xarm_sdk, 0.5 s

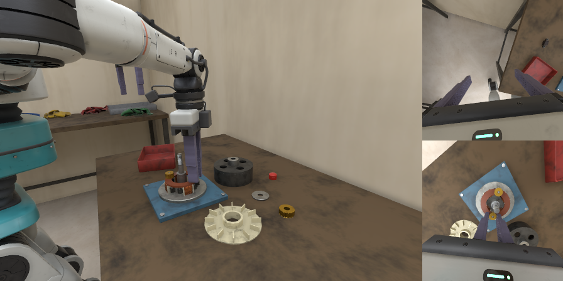R 312 -457 60, 0 0 -100, 90 44 0, 21. L 500 80 240, 0 0 -100, 0 -100 0, 128. Base. Camera -35 -801 292, 74 61 -29, 63 -78 -5
right.set_servo_cartesian([312.1, -457.4, 59.8, 179.8, 0.0, 115.9])
right.set_gripper_position(142)
left.set_servo_cartesian([499.9, 79.8, 239.6, 179.9, 0.0, 0.0])
left.set_gripper_position(850)
base.move(0.0, 0.0, 0.0)

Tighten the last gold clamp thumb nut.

right.set_servo_cartesian([308.6, -457.9, 59.7, 179.8, 0.0, 63.6])
right.set_gripper_position(2)
left.set_servo_cartesian([499.7, 79.6, 239.5, 179.9, 0.0, 0.0])
base.move(-0.1, 0.0, 0.0)
